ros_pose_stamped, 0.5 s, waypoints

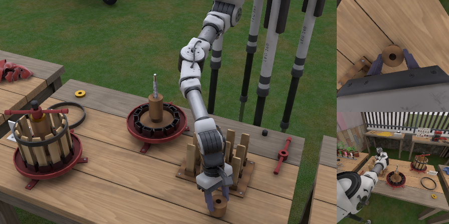R 750 517 58, 0 26 -96, 100 -2 0, 55. Base. Camera 1329 1016 1016, -48 -62 -62, -79 61 -1
pose: {position: {x: 0.7497, y: 0.5173, z: 0.0577}, orientation: {x: -0.707, y: -0.694, z: -0.094, w: 0.094}}
gripper: {position: 0.0546}
base: {forward: 0.0000, left: 0.0000, turn_left: 0.000}

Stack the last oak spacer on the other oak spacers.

pose: {position: {x: 0.7630, y: 0.3951, z: 0.1937}, orientation: {x: -0.658, y: -0.741, z: -0.091, w: 0.099}}
gripper: {position: 0.0449}
base: {forward: 0.0001, left: 0.0001, turn_left: 0.000}
